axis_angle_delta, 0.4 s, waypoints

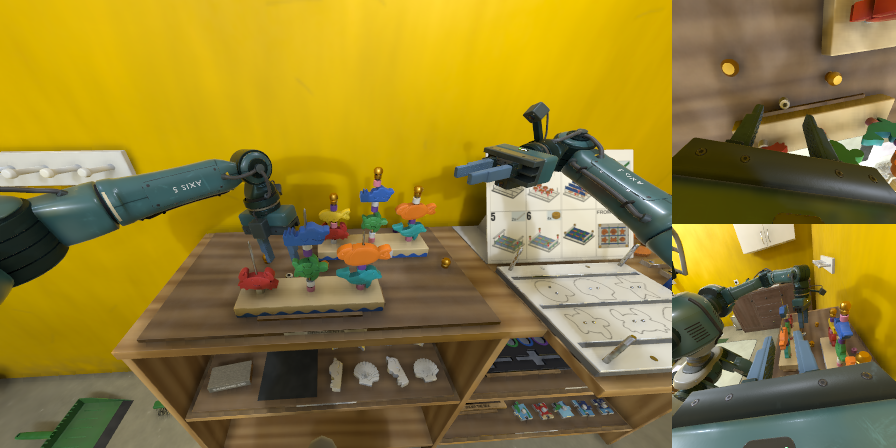R 511 -271 272, -14 98 -15, 99 15 0, 27. L 524 98 80, -6 -16 -98, -34 -93 17, 56. Base. Camera 119 -5 409, 86 -4 -52, -5 -100 0

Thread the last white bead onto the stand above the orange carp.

right position: 0.0 0.0 0.0
left position: 0.0 0.0 -0.4; rotation: 0.36 -0.66 -0.67 0.1; gripper: 5.2
